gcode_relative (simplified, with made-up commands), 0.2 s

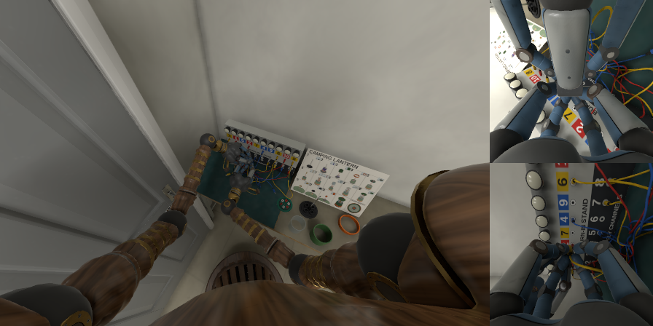R 653 -138 170, 84 -54 -3, 36 61 -71, 12, tips 0 -19 178, 19 0 178, 0 12 179, -16 -1 176. L 688 -144 184, -6 -75 -66, -39 63 -68, 0, tips 0 8 179, 15 -4 179, 2 -7 178, -10 -1 179. Base. Head -10 54. Camera 108 -13 983, 57 -11 -81, -18 -98 0

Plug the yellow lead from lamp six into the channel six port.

T1 G91 G1 X0.0 Y0.0 Z0.0 A0.0 B0.0 C0.0 S7.9
T1 M100 (middle) 0.0 -2.9 0.3
T2 G91 G1 X0.0 Y0.0 Z0.0 A0.0 B0.0 C0.0 S0.3
